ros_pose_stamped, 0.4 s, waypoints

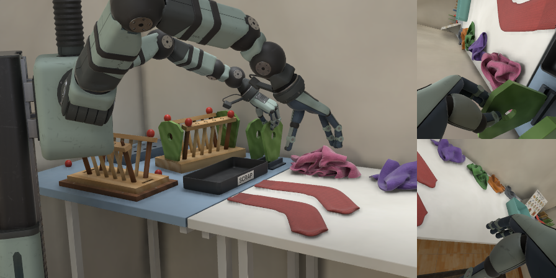R 503 -357 252, -1 0 -100, 100 0 -1, 81, tips 13 -10 103, 18 89 104, 3 90 105, -11 90 102. L 690 385 142, 33 26 -91, -63 77 0, 6, tips 13 -27 104, 20 -45 105, 5 -45 105, -8 -34 53. Base. Camera 8 -1468 531, 24 95 -21, 97 -25 -4
right_pose: {position: {x: 0.5030, y: -0.3572, z: 0.2522}, orientation: {x: -0.707, y: -0.707, z: 0.004, w: 0.002}}
right_gripper: {position: 0.0806}
right_thumb: {thumb_x: 0.0125, thumb_y: -0.0104, thumb_z: 0.1033}
right_index: {index_x: 0.0177, index_y: 0.0890, index_z: 0.1043}
right_middle: {middle_x: 0.0033, middle_y: 0.0896, middle_z: 0.1053}
right_ring: {ring_x: -0.0105, ring_y: 0.0899, ring_z: 0.1022}
left_pose: {position: {x: 0.6897, y: 0.3846, z: 0.1419}, orientation: {x: -0.329, y: 0.920, z: 0.070, w: 0.203}}
left_gripper: {position: 0.0057}
left_thumb: {thumb_x: 0.0130, thumb_y: -0.0269, thumb_z: 0.1041}
left_index: {index_x: 0.0198, index_y: -0.0451, index_z: 0.1055}
left_middle: {middle_x: 0.0051, middle_y: -0.0453, middle_z: 0.1050}
left_ring: {ring_x: -0.0084, ring_y: -0.0338, ring_z: 0.0531}
base: {forward: 0.0000, left: 0.0000, turn_left: 0.000}

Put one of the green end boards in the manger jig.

right_pose: {position: {x: 0.5031, y: -0.3571, z: 0.2522}, orientation: {x: -0.707, y: -0.707, z: 0.003, w: 0.003}}
left_pose: {position: {x: 0.6891, y: 0.3841, z: 0.1711}, orientation: {x: -0.334, y: 0.918, z: 0.067, w: 0.201}}
left_gripper: {position: 0.0000}
left_thumb: {thumb_x: 0.0138, thumb_y: -0.0379, thumb_z: 0.1007}
left_index: {index_x: 0.0189, index_y: -0.0380, index_z: 0.1035}
left_middle: {middle_x: 0.0051, middle_y: -0.0393, middle_z: 0.1022}
left_ring: {ring_x: -0.0084, ring_y: -0.0338, ring_z: 0.0512}
base: {forward: -0.0003, left: 0.0001, turn_left: 0.000}
